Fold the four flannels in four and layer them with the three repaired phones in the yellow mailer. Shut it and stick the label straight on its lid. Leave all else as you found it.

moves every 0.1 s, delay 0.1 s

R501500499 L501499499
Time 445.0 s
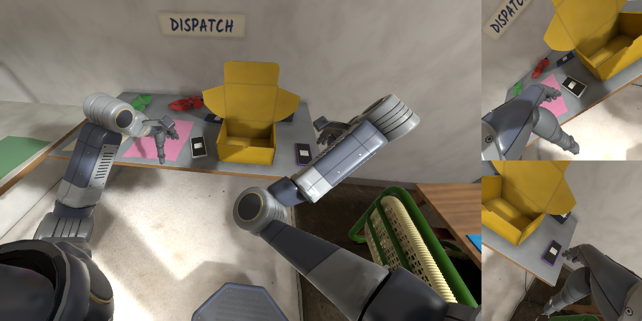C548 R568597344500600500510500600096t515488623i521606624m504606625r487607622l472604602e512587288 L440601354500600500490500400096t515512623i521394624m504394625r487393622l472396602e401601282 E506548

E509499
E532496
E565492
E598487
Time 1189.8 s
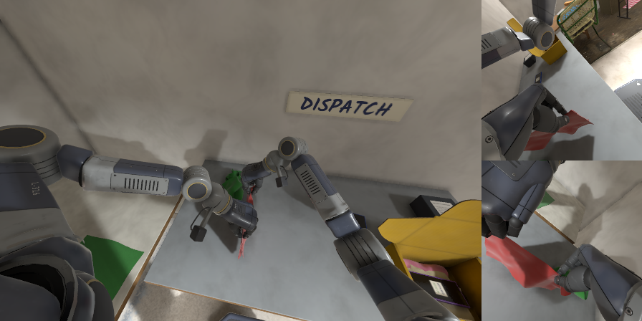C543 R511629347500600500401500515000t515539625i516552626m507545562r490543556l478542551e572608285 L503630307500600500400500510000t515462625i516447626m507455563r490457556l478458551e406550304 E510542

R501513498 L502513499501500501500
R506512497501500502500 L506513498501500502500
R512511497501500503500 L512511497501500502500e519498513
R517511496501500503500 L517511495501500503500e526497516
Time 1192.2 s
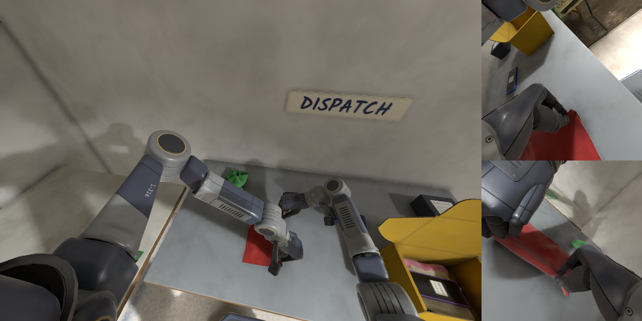C543 R545661341481598503403481515000t515539625i516552626m507545562r490543556l478542551e581623263 L538662301481598503402480510000t515462625i516447626m507455563r490457556l478458551e458564321 E510542

R510506497500500501500 L510506497
R507504498 L507504497
R505503498 L505503498500500500500
hold
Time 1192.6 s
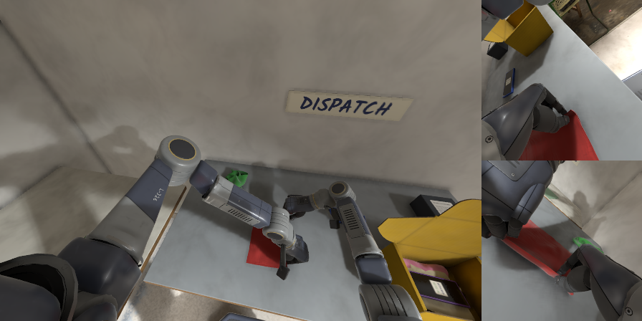C543 R549664340480598503403479515000t515539625i516552626m507545562r490543556l478542551e582623262 L542664300480598504403479510000t515462625i516447626m507455563r490457556l478458551e464567320 E510542

R500500499500500500500
hold
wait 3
R499499500
R498499500
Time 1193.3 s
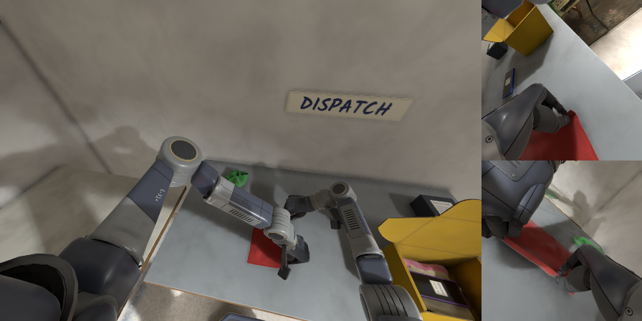C543 R549664340480598503403479515000t515539625i516552626m507545562r490543556l478542551e582623262 L542665300479598504403479510000t515462625i516447626m507455563r490457556l478458551e464567320 E510542

L498499499
hold
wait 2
Rt501512496i502491496m500500501r500500501l500499501 L500500499t501489496i502510496m500500501r500500501
R500500499t500500498i500502499m500499505r500499502l501498502 L500501498t500500498i500499499m500501505r501502503l500500502
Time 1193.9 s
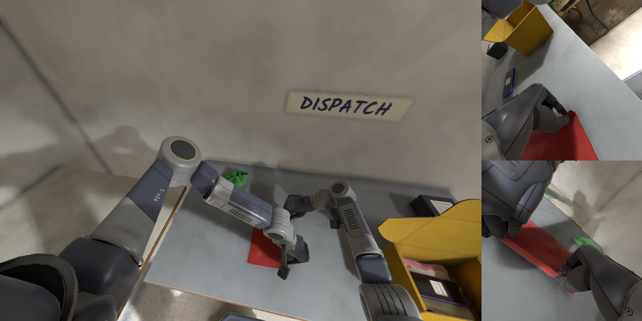C543 R549664340480598503403479515000t515539625i516552626m507545562r490543556l478542551e582623262 L542665300479598504403479510000t515462625i516447626m507455563r490457556l478458551e464567320 E510542

R500501499t500488499i499515500m500499506r500499505l501499505 L500501498500500499500t500512499i499486500m500501509r500502507l501503505
R501501499500500499500t500485499i498523501m500498508r500498505l500498505 L500501499t500516500i499482500m499499508r500501505l501503507
R501501499500500498500t500485500i498522499m500499507r500499504l500499504 L501501499500500498500t500515501i499482500m500500506r500501503l501502506
R502500498500500498500t500492500i499510499m500500506 L502501498t500508500i499491499m500501503r500500502
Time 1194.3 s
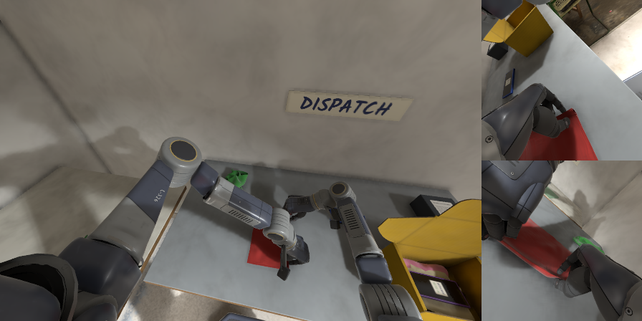C543 R550665340481598503403480515013t515527624i515567626m507543570r490541561l478540556e582623262 L543665300481598504402480510013t515473624i516434626m506455571r490459562l479461557e464568320 E510542

R503500498500500498500i500501499m500500502r500500502l500500502 L502501498499500498500m500501502r500500502
R504500498500500497500m500501501r500500502 L504500499499500497500r500500502l500500501
R505499498499500496500i500498500r500500502 L506499499500500496500r500500502
R506498498499500496500r500500502l501500501 L507499498500500496500r500500502
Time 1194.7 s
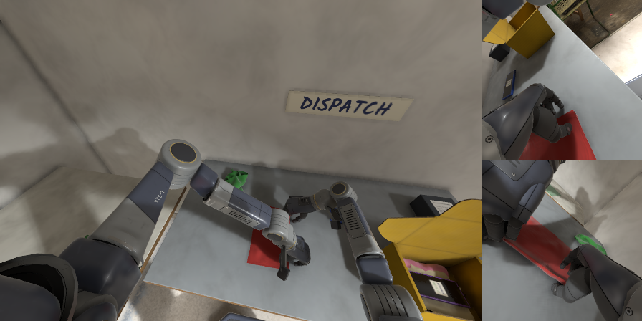C543 R551665340484599503403483515021t515522624i515572625m507543574r490541563l478539558e582623262 L544666300484599503402484510020t515478624i515428625m506456574r490459564l479461559e463570320 E510542

R507498498499500496500l501500501 L506499497499500496500e499502500
R506498498499500495500e506496502 L506498497499500495500e499502500
R503496498500500496500r500499501l500500501 L503496498499500496500
R501492499500500497500 L501493498499500497500
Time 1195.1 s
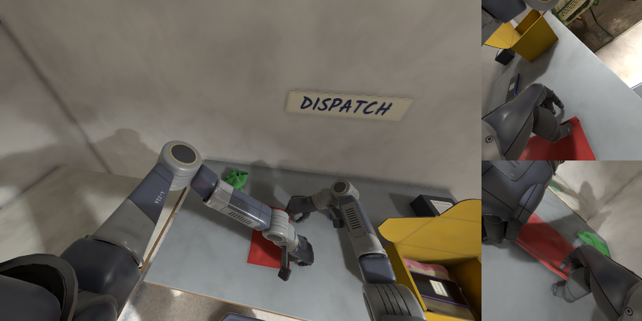C543 R555665339490600501402490515020t515522624i515571626m507544574r490541565l479539559e584622262 L548665299490599502401490510021t515478624i515428625m506456574r490459566l478461559e463571320 E510542

R500488499499500497500 L500488499500500497500
R500484499499500497500 L499484499500499496500
R499484499499503497500 L498484499499497497500
R499486499499506498500 L496486500499494498500e490492502
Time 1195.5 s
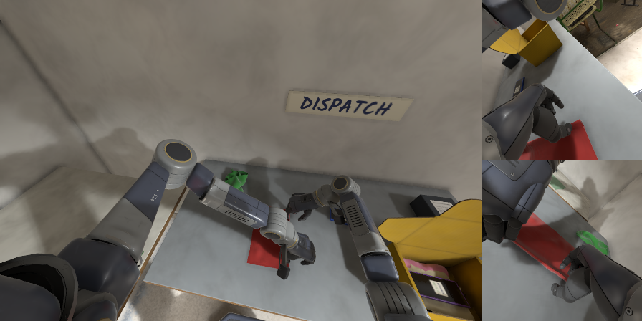C543 R556660339495600501401495516020t515522624i515571626m507544574r490540566l478539560e585621263 L548660299496600501401496509021t515478624i515428625m506456574r490459566l478461559e459569321 E510542

R498487500498509499500 L491487502499490498500
R498488501498511500500 L486488504499488499500
R498488501498511500500 L481488507499488499500
R497488501498511500500 L477489509498488499500
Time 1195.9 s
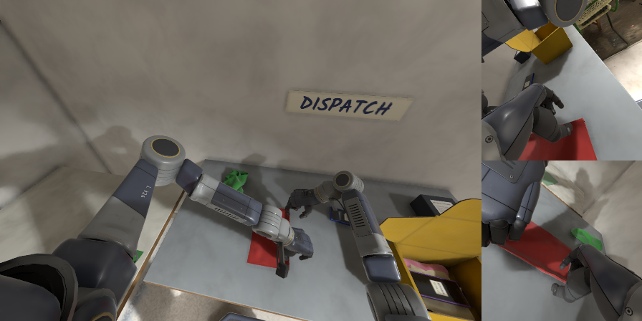C543 R555654340497600499404497528020t515522624i515571626m507544574r490540566l478539560e585622262 L545655300498600499400498496021t515478624i515428625m506456574r490459566l478461559e453568321 E510542

R497489501498512500500 L476490509498488499500
R497490501497512500500 L476491510499488499500e471501496
R497491501497512500500 L476492511499488499500e472499495
R497493501498513500500 L478493512498487499500
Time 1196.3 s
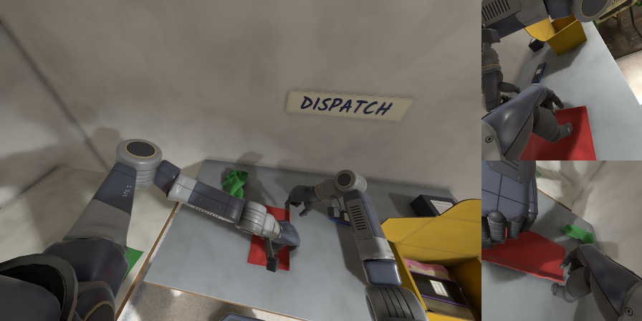C543 R554650340496600495411499545020t515522624i515571626m507544574r490540566l478539560e585623261 L535650305500600496402499478021t515478624i515428625m506456574r490459566l478461559e439569320 E510542

R497495500498515501500 L478494515498485499500
R496495500498517502500 L478495518498483499500
R496495500498518502500 L478496522497482498500
R495496500498518503500 L480496525497482498500
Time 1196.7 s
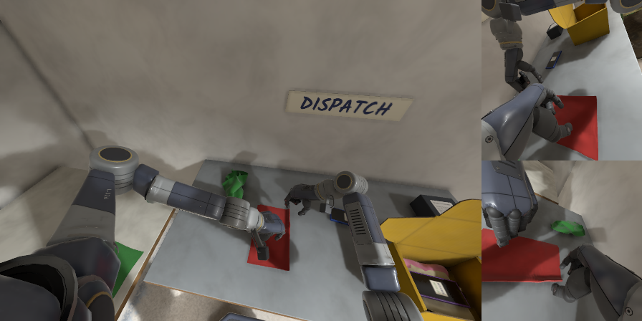C543 R553648341493600493423499564020t515522624i515571626m507544574r490540566l478539560e582625259 L525648312503600494410500456021t515478624i515428625m506456574r490459566l478461559e426571316 E510542

R495496500497518503500 L482497527498481499500
R496497500497518503500 L486498527498482499500e488506493
R496498500498517502500 L493498525498483498500e496504497
R496499500499515502500 L498499522498485499500e501507499
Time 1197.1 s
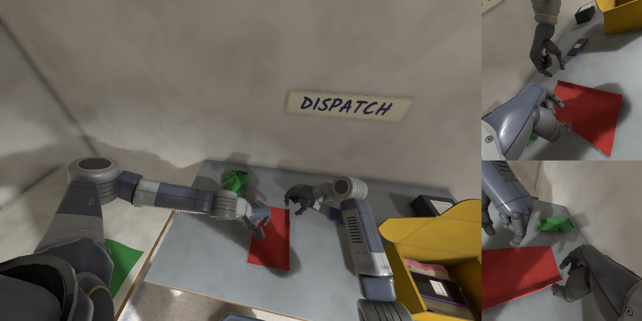C543 R551646341487599492444499583020t515522624i515571626m507544574r490540566l478539560e579628255 L518646324508599491426500433021t515478624i515428625m506456574r490459566l478461559e418575312 E510542

R496500499499513502500 L501500520499487499500e505510500
R496501498499511502500 L503501519500489499500e506509501
R496502498499510502500 L504501518500491499500e507507502
R497502498500509501500 L504501517499491498500e507505502
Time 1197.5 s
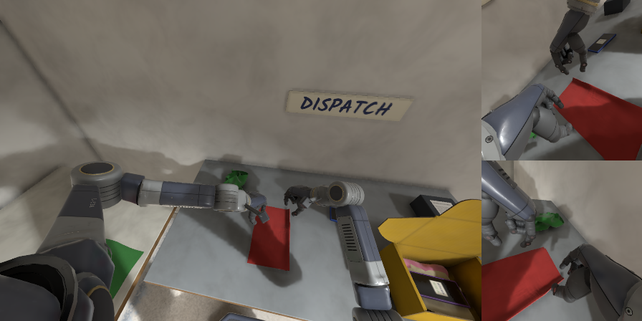C543 R549646341481598493464500593020t515522624i515571626m507544574r490540566l478539560e575630251 L518647334513599491442500418021t515478624i515428625m506456574r490459566l478461559e420579312 E510542

R497502498500509501500 L503502515499492498500
R497502498500508501500 L503502514500493499500
R498502498500506501500 L503502512500493499500
R499502498500505501500 L502503509500494499500
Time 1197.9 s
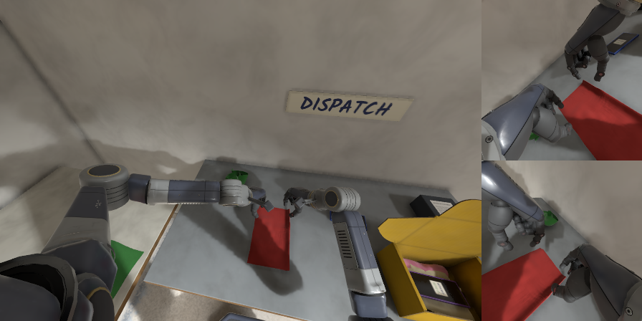C543 R548648341479598495476500597020t515522624i515571626m507544574r490540566l478539560e573632249 L520648341516598491452500412021t515478624i515428625m506456574r490459566l478461559e422581312 E510542

R499502498500505501500 L502502507500496500500
R498501498 L502501505500497500500
R499500499500501500500 L501500503
hold
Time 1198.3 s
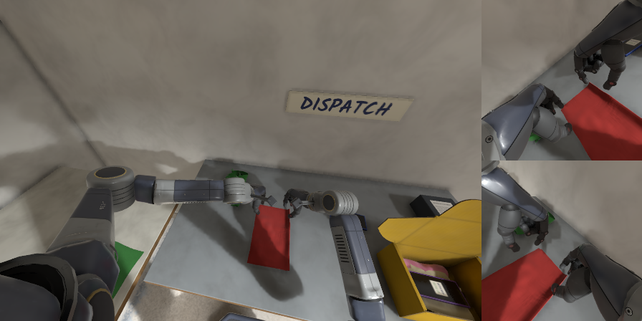C543 R547649341478597496482499598020t515522624i515571626m507544574r490540566l478539560e572632247 L521649345517598492458500409021t515478624i515428625m506456574r490459566l478461559e424583313 E510542

hold
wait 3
R501500498
hold
R500499499
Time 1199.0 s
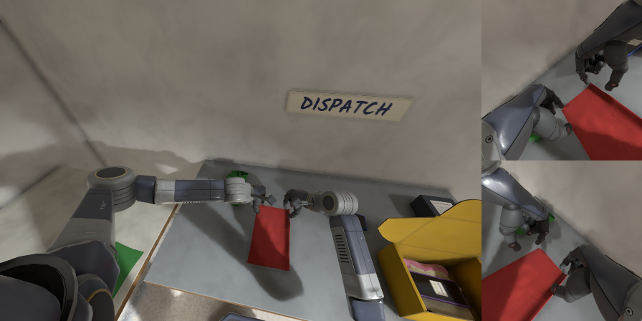C543 R547649340478597496482499598020t515522624i515571626m507544574r490540566l478539560e572632247 L521649345517598492458500409021t515478624i515428625m506456574r490459566l478461559e424583313 E510542

hold
hold
R500505501t500499500i500501500 L502505501
R501510504 L504510503
R502515505 L506514504e509506502
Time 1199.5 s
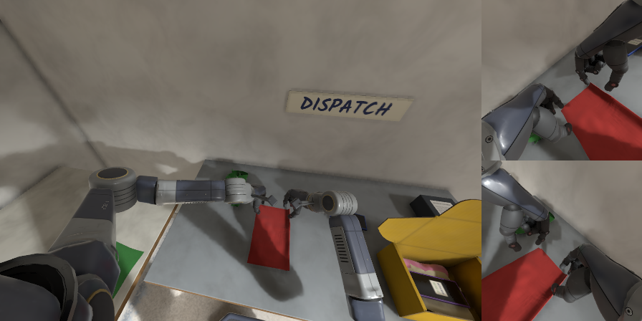C543 R547650341478597496482500598021t515522624i515572626m507544574r490540566l478539560e572632247 L521650345517598492458500409021t515478624i515428625m506456574r490459566l478461559e425583313 E510542

R502517506 L507517505e510506502
R501518505 L506518505
R501518503500501500500 L504518504
R500519501 L502519502
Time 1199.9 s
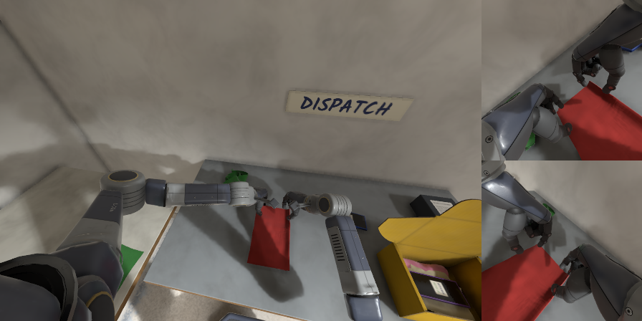C543 R548658344477597496482500598022t515521624i515572626m507544574r490540566l478539560e571632247 L524658348517598492458499409021t515478624i515428625m506456574r490459566l478461559e428586313 E510542

R500519501 L501519501
R500517501 L501517501
R500513500 L501513500
R499507499 L500507499e503502500
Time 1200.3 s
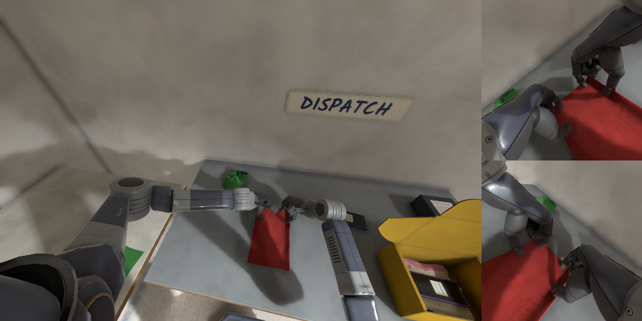C543 R548666345477597496483500598022t515521624i515572626m507544574r490540566l478539560e570633246 L525666349517598492458500409021t515478624i515428625m506456574r490459566l478461559e431591312 E510542

hold
Rt499500500
R500502499 Lt500496500i500504500m500500499r500500499l501500499
Rt499504500i500496500 Lt501491499i501508499m500500497r500500497l501500497
Rt499505500i500495500 Lt501490499i501509499
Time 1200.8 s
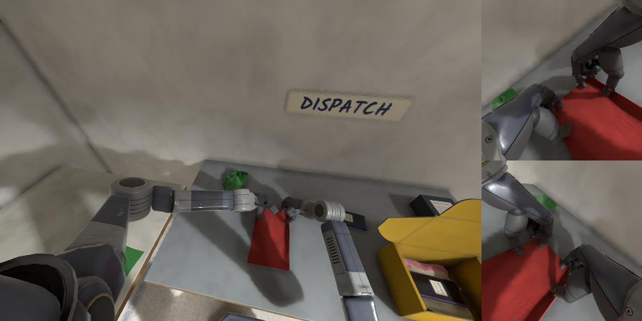C542 R548667345477597497483499598021t516521624i515572625m507544574r490540566l478539560e570633246 L525667349517598492458500409019t515477624i515429625m506456573r490459565l479461559e432592312 E510542

Lt500490498i501508498m500500497r500500497
Rt500504500i500494500 Lt500493499i501506499m500500497r500500497l501499497
Rt500504500i500494500 Lt500494499m500500497
Rt500504500i500494500 Li500503500m500500497r500500497
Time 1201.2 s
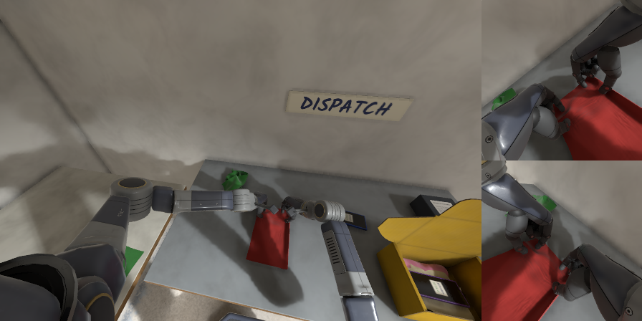C542 R548666345477597497483499598014t515527624i515568626m507544574r490540566l478539560e570633246 L525667349517598492458500409005t516468623i516438623m506456569r490460561l479461555e432592312 E510542

Rt500504500i500494500 Lt500496500i500503500m500500497r500499497l500500498
Rt500504500i501493500 Lt500496500i500503500m500500497l500500498
Rt500504500i501493499 Lt499496499i500504499m500500497r500499497l500500498
Rt500504500i501492499 Lt499495499i500504499l500499498
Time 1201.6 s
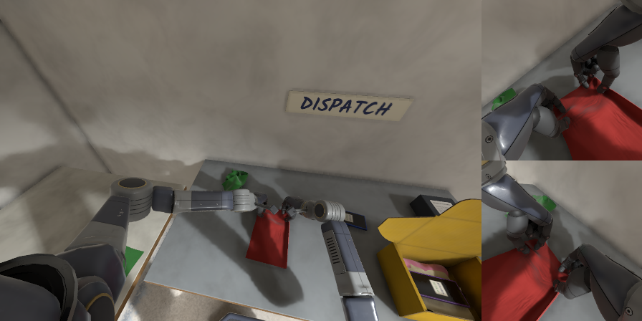C542 R548666345477597497483499598008t515530624i515563626m507544574r490540566l478539560e570633246 L525667349517598492458500409001t517465623i516441624m506456566r490459559l479460553e432592312 E510542

Rt500504500i501493499 Lm500499498
Rt499505500 Lr499499499
Rt499505500i500494500 Lt499496499i500503499m500499499l500499499
Rt499506500i500494500 Lr499498499
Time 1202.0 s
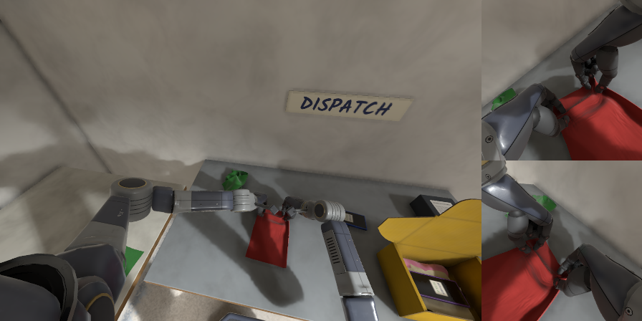C542 R548666345477597497483499598001t516534625i516557626m507544574r490540566l478539560e570633246 L525667349517598492458500409000t516462622i516443623m507456563r490458557l479459551e432592312 E510542

Rt500506500i501493499
Rt500506500i501492498
Rt500508499
Rt500508499
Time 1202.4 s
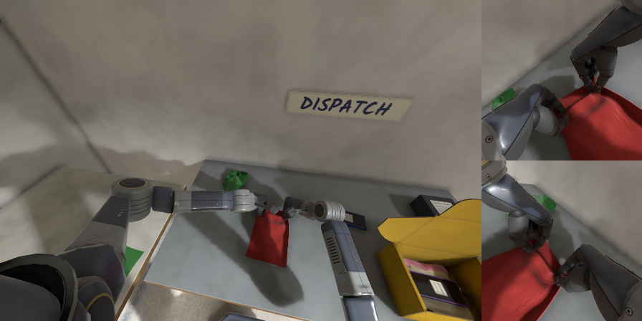C542 R548666345477597497483499598000t515539626i517550625m507544574r490540566l478539560e570633246 L525667349517598492458500409000t516462622i516443623m507455563r489457556l478458550e432592312 E510542

Rt500506499i500498500
Rt500509497i501494498m500500499r500500499l501500499
Rt501513495i502489496m500500497r500500497l501500497
Rt501514495i502488496
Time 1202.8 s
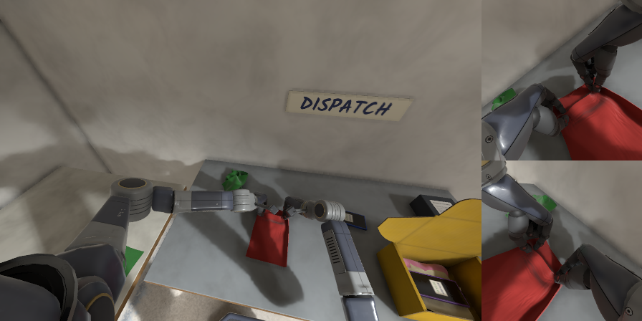C542 R548666345477597496483500598000t515540626i517550625m507544574r490540565l479539559e570633246 L525667349517598492458500409000t516462622i516443623m507455563r489457556l478458550e432592312 E510542

Rm500500497r500500497
Rm500500497r500500497l500500498
Rm500500497l500500498
Rm500500497r500500497l501501498
Rm500500497r500500497l501501498
